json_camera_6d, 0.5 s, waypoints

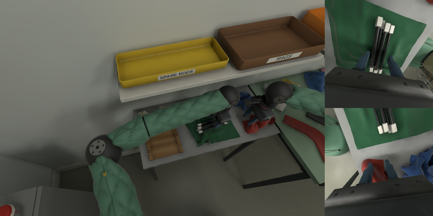R 430 54 766, -11 55 83, -25 -82 51, 35. L 261 65 776, 2 53 85, 31 81 -51, 52. Base. Camera 748, -3 -52 -85
{"right": {"position": [0.430, 0.054, 0.766], "rotation": [-0.962, 0.147, -0.228, -0.247, -0.823, 0.512], "gripper": 0.035}, "left": {"position": [0.261, 0.065, 0.776], "rotation": [0.951, -0.271, 0.146, 0.307, 0.805, -0.507], "gripper": 0.052}, "base": [0.000, 0.000, 0.000]}

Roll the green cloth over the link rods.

{"right": {"position": [0.390, 0.080, 0.755], "rotation": [-0.964, 0.172, -0.203, -0.255, -0.820, 0.512], "gripper": 0.035}, "left": {"position": [0.230, 0.102, 0.748], "rotation": [0.950, -0.291, 0.113, 0.307, 0.806, -0.506], "gripper": 0.044}, "base": [0.000, 0.000, 0.000]}
